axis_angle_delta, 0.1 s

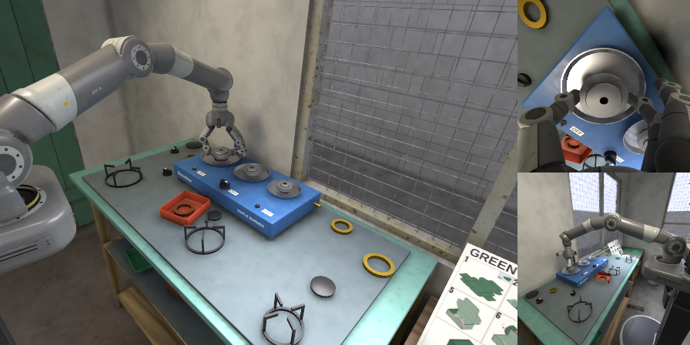R 751 280 985, 1 -1 -100, 79 -62 1, 76, tips 0 -51 176, 30 94 176, 0 49 178, -30 94 177. Base. Camera 125 -688 1515, 57 66 -48, 77 -63 5

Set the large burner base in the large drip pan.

position: -0.1 -0.1 -0.6; rotation: -0.13 -0.98 0.14 0.1; gripper: 6.1; thumb: 0.0 1.4 -0.2; index: 0.0 0.0 0.0; middle: 0.0 -2.1 -0.3; ring: 0.0 0.0 0.0
base: 0.0 0.0 0.0
